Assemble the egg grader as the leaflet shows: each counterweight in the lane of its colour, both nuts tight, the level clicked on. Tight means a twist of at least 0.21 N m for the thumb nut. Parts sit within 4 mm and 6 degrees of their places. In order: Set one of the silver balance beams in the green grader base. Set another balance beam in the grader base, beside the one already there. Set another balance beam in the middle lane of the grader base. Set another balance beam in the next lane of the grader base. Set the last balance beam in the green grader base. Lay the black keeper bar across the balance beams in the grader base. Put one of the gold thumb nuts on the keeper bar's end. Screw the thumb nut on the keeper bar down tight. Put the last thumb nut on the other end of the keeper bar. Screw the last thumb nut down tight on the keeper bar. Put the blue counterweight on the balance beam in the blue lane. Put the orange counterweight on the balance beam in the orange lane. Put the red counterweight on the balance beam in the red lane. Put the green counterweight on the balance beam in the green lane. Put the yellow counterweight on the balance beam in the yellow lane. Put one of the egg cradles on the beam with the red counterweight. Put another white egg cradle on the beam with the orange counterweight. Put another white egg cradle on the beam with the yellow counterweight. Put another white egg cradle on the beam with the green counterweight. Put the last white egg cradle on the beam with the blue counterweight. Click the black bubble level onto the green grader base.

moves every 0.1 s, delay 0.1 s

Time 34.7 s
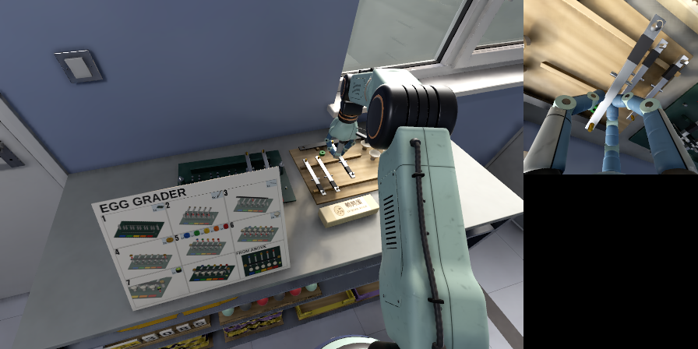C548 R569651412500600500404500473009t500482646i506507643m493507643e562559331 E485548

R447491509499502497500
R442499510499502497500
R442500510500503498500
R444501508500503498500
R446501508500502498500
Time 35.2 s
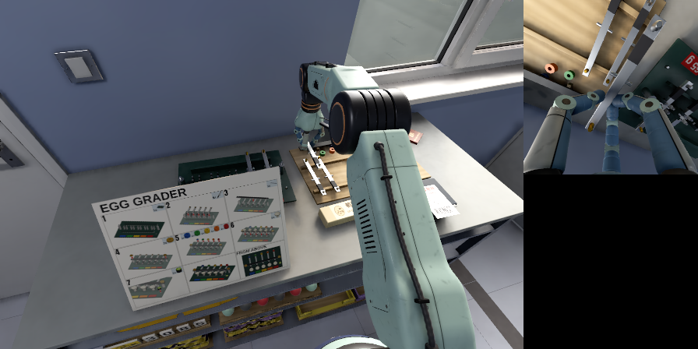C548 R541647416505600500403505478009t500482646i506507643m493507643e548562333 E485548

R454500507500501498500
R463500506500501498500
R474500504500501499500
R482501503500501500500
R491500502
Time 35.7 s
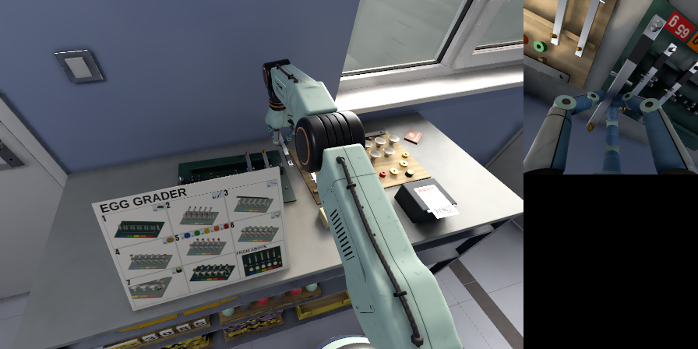C548 R520647419509600499402508480009t500482646i506507643m493507643e536575336 E485548

hold
hold
hold
B500501500
B500505500
B500511501
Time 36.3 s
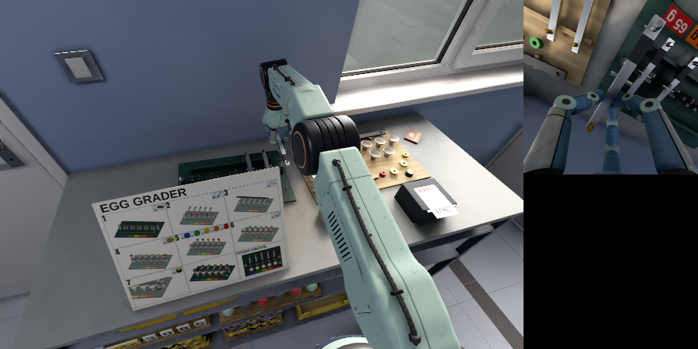C548 R518647419508600499402508480009t500482646i506507643m493507643e534578336 E485548

B499518501
B499523501
Rm506492496 B499527501
B499531501
B499533501
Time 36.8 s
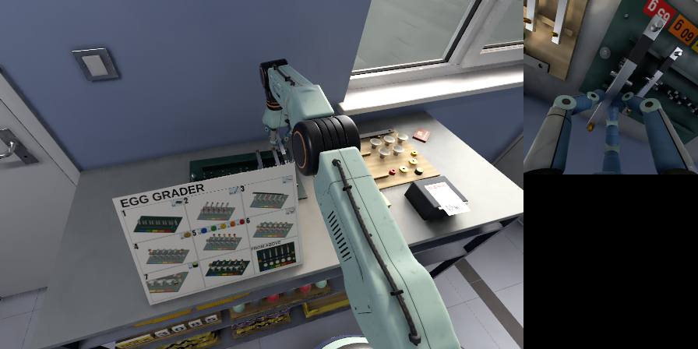C548 R518647419508600499402508480009t500482646i506507643m493507643e536578337 E485548

B499535501
B499535501
B499535502
B499534502
B499532501
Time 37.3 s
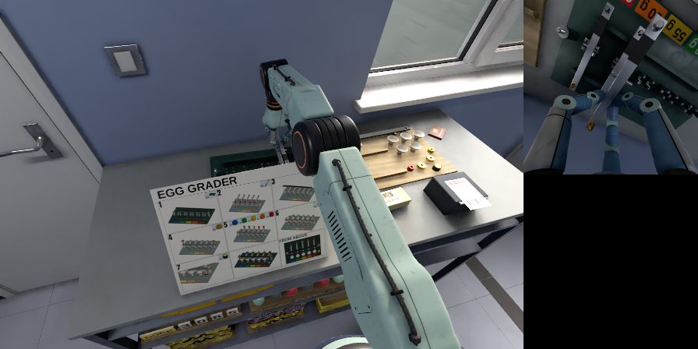C548 R519647419508600499402508480009t500482646i506507643m493507643e536578337 E485548

B499528501
B499524501
Rm507493495 B499519501
B499513500
B500507500
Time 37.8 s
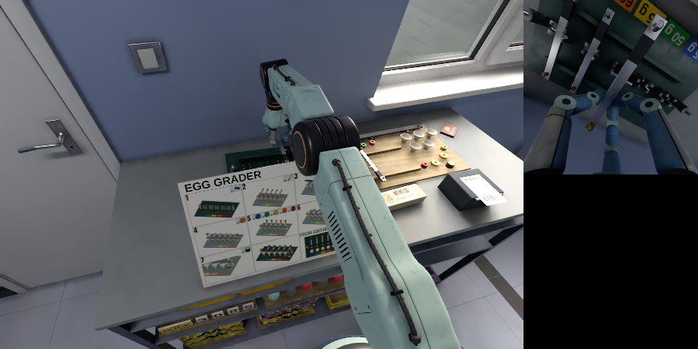C548 R519647419508600499402508480009t500482646i506507643m493507643e536578336 E485548

hold
hold
hold
hold
hold
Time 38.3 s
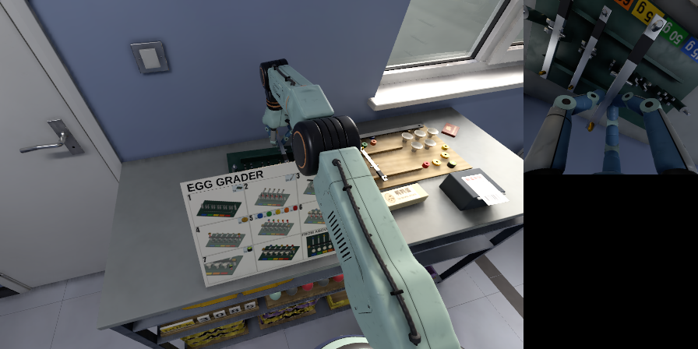C548 R519647419508600499402508480009t500482646i506507643m493507643e534578336 E485548

hold
hold
R501506500
R503513500
R504519500
R504521501500501500500
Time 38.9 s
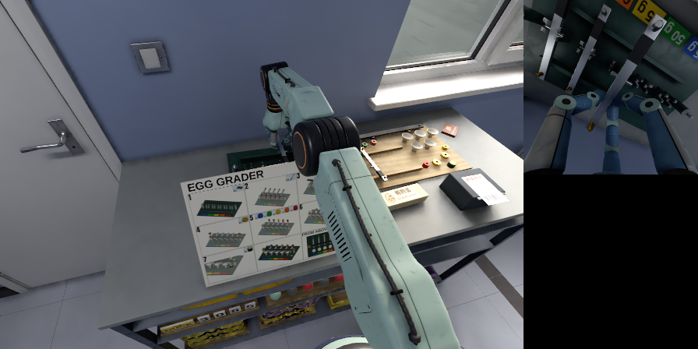C548 R519650419508600499402508480009t500482646i506507643m493507643e535579336 E485548

R504519500
R503514501
R502507500
hold
R500499500
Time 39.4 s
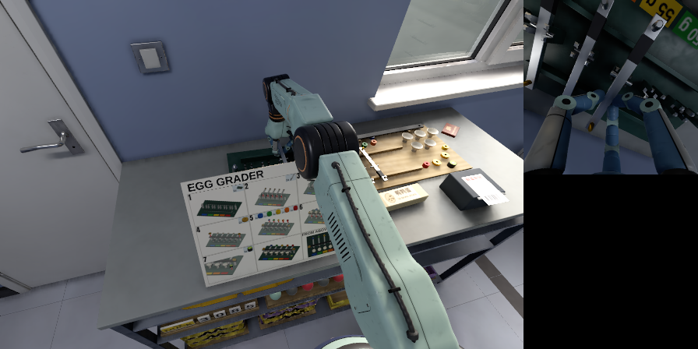C548 R521658420508600499402508481009t500482646i506507643m493507643e535582337 E485548

hold
hold
R499502500
R499505501
R499506501
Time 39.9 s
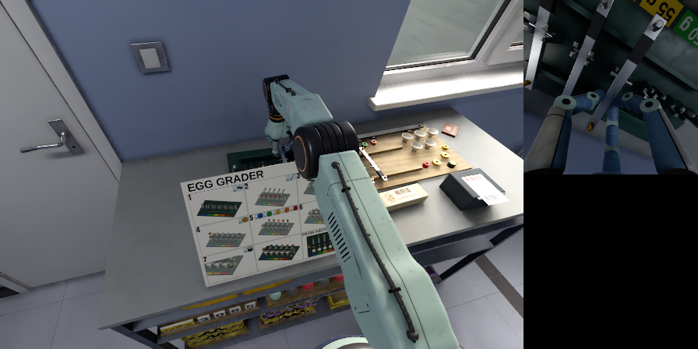C548 R521659420508600499402508481009t500482646i506507643m493507643e535582337 E485548

R499505501500501500500
R499505501
R499506500
R500506500
R500505500
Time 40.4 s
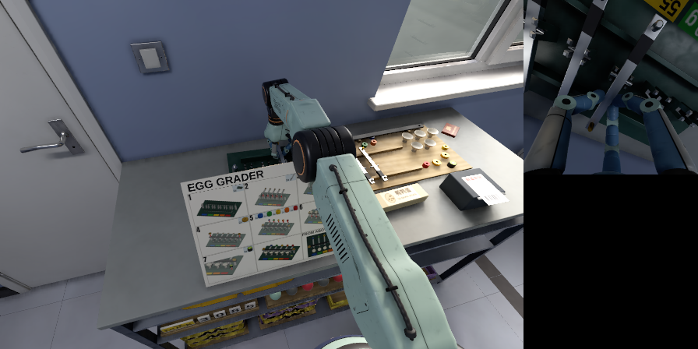C548 R520662420508600499402508482009t500482646i506507643m493507643e535585338 E485548

R500505500
R500505500
R500505500
R500503500
hold
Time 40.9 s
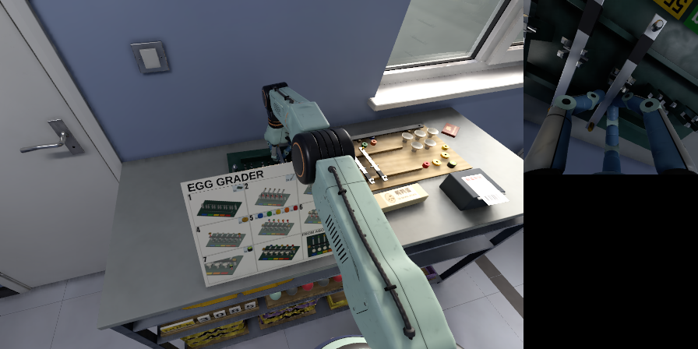C548 R520665420508600499402508482009t500482646i506507643m493507643e535586338 E485548

hold
Rt500509496i495495496m504495497
R500499500t500503499i498498499m501498499
R500498500t500499500i501501500m499501500
R500497500t500498500i502501500m498501500
R500491500
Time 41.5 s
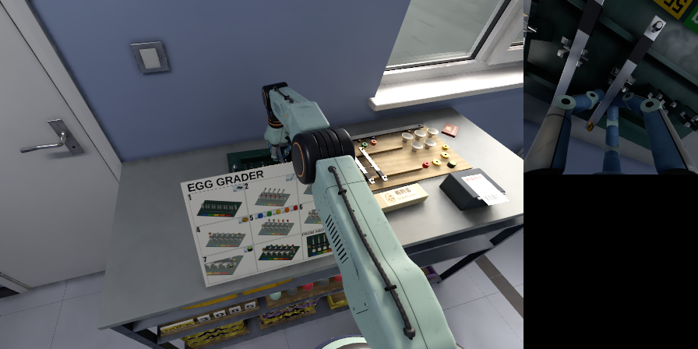C548 R520665420508600499402508482012t500480647i507508644m492508643e535586338 E485548

R500482500
R501469500
R505463500t500496500i509503502m492503502
R525468500500499500500i511504503m490504503
R546480499500498501500m490503503
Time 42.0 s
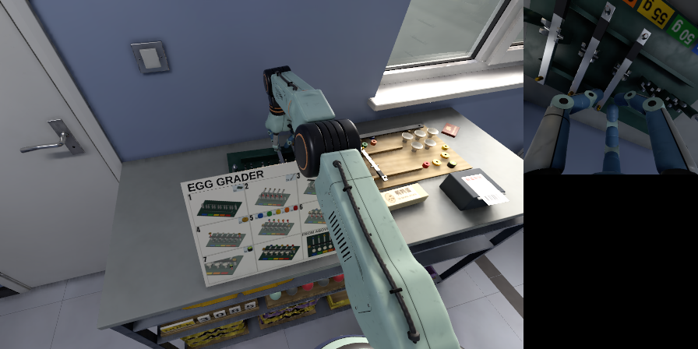C548 R522651420508600499402508482019t500478647i512509644m488509644e536580337 E485548

R559490499500498502500i506502502
R563497499500498502500m496501501
R564500499500498502500i502500500
R564500500501498501500
R565500500501498501500i501500500
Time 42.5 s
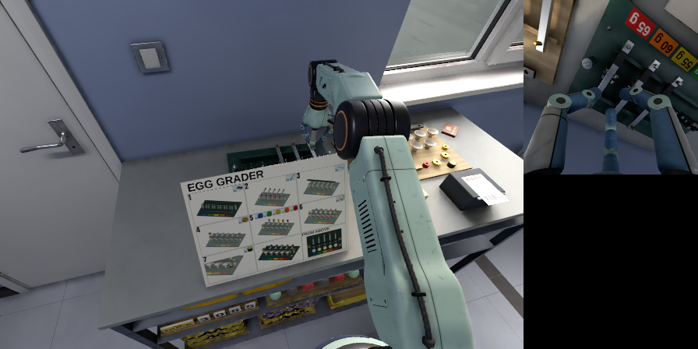C548 R555647420505600500403505478032t500476647i520512646m480512647e552568335 E485548

R564500499501498501500
R564500499501499501500
R564500500501499501500
R563502500501498502500
R560506499
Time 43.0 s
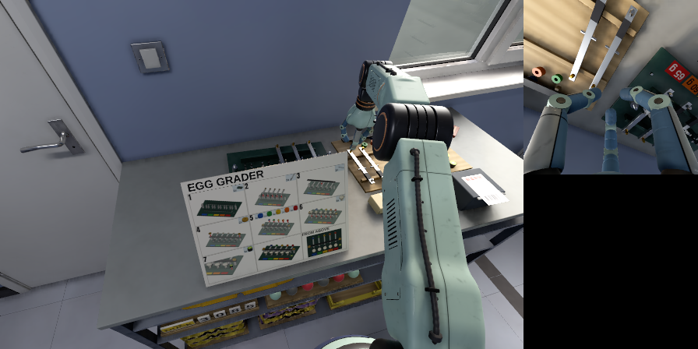C548 R589647420502600502403502475032t500476647i521512647m479512647e570570335 E485548

R544517499500499501500
R526527500
R512528501499499500500
R504520501
R500511500
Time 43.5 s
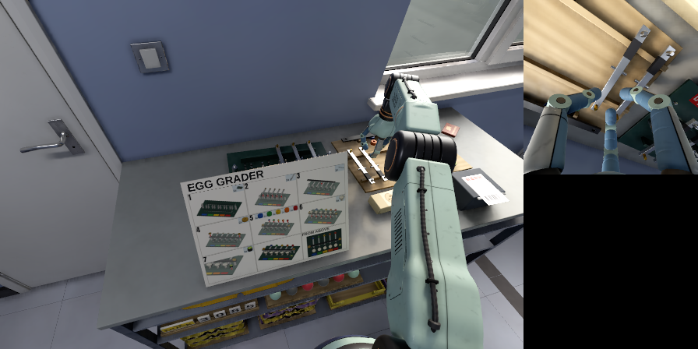C548 R606658420500600501404500473032t500476647i521512647m479512647e582587336 E485548

hold
hold
hold
R500508501501501500500
R500516502
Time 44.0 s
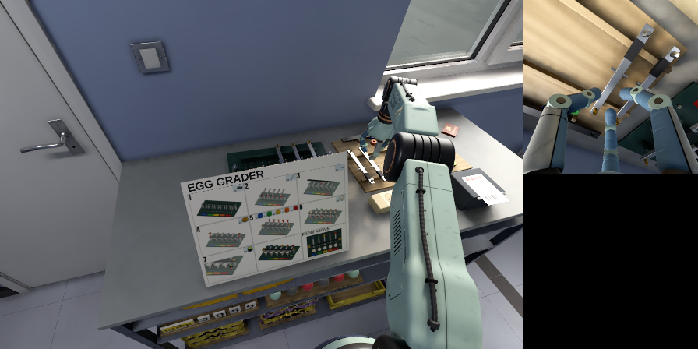C548 R606660420500600501404501473032t500476647i521512647m479512647e582588336 E485548

R500519502
R499517501t500506500i495497500m505497500
R500510500i491495500m509495500
R500505500t500506500i496497500m504497500
R500502500t500506500i495497500m505497500
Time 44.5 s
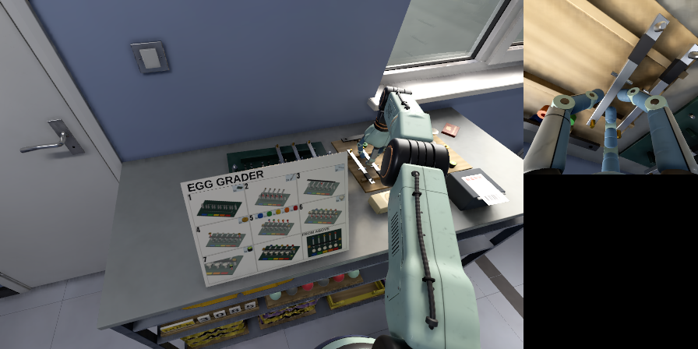C548 R606667421500600502404501474021t500481647i516509647m484509647e582592337 E485548

Rt500504498i497498498m503498498
R500501500t500508496i490494495m510494495
R500502500t500512493i485491491m515491491
Rt500513494i487491492m513491492
Rt500514493i491490494m509491494
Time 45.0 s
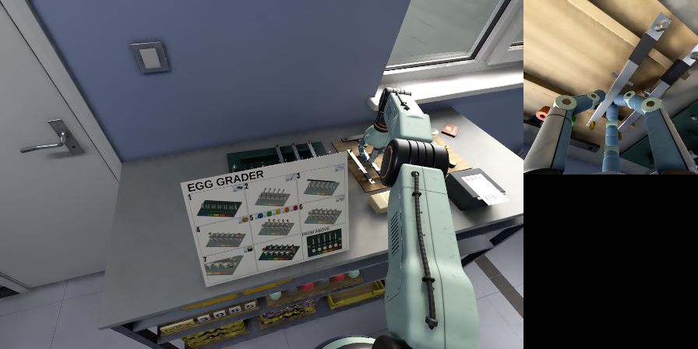C548 R606668421500600502404501474010t500483646i507508644m493508644e582593337 E485548

Rt500513494i492491494m508491494
hold
hold
R500491500
R500481500
R500468500
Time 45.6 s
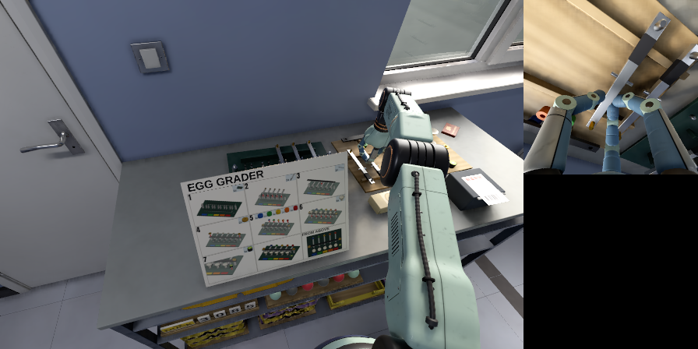C548 R606667421500600502404501474009t500483646i507508643m494508643e582592337 E485548

R495460500
R478460499500501499500
R458468499
R443481498499501499500
R437494498499502499500
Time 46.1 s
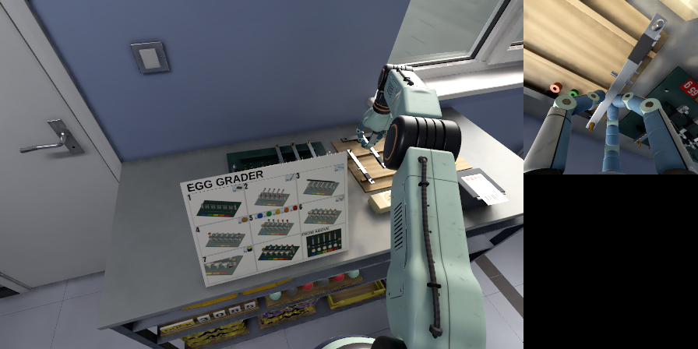C548 R597648421501600503403502474009t500483646i507507643m494507643e576575335 E485548

R435499499499502499500t500514494i493491495m507491495
R435500498499501499500
R434500498500501499500
R434499498500501499500
R436500498499501499500
